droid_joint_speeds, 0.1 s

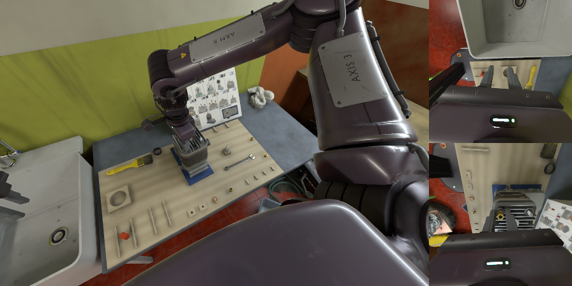R joints 120 24 -124 102 -64 23 68, 479 -104 1038, 0 0 -100, 99 13 0, 21. L joints 132 57 -138 100 -75 19 29, 477 362 1052, 0 0 -100, 99 -13 0, 30. Torso joints 792. Base. Head -28 52. Camera 123 -34 1496, 54 -29 -79, -47 -88 0

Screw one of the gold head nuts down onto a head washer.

[0.14, -0.12, -0.23, -0.02, 0.23, 0.13, -2.09, 0.81, 0.00, 0.00, 0.00, 0.00, 0.00, 0.00, 0.00, 0.73, 0.000, 0.000, 0.000, 0.00, 0.00, 0.00]
